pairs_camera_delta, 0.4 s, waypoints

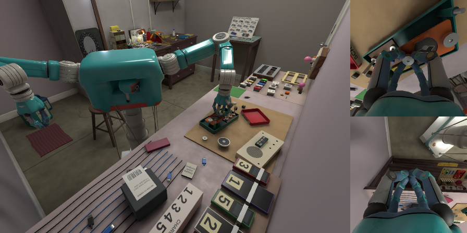R -551 33 677, 3 80 60, 99 -12 11, 5, tips 0 -9 124, 9 0 124, 0 9 123, -9 0 123. L 250 -16 897, 2 80 60, -60 49 -63, 21, tips 0 17 122, 18 0 122, 0 -18 122, -17 0 122. Base. Camera 598, -2 -80 -60

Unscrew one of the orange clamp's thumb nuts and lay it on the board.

R: position x=+0 y=+0 z=+0 rotation rx=+0.0 ry=+0.3 rz=-0.1 grip=-1 thumb thumb_x=+0 thumb_y=+0 thumb_z=+0 index index_x=+0 index_y=+0 index_z=+0 middle middle_x=+0 middle_y=+0 middle_z=+0 ring ring_x=+0 ring_y=+0 ring_z=+1 | L: position x=+0 y=-2 z=-1 rotation rx=+1.1 ry=+33.6 rz=+25.4 grip=+6 thumb thumb_x=+0 thumb_y=+3 thumb_z=-1 index index_x=+2 index_y=+0 index_z=-1 middle middle_x=+0 middle_y=-4 middle_z=+0 ring ring_x=-3 ring_y=+0 ring_z=-1 | base forward=+0 left=+0 turn_left=+0.0
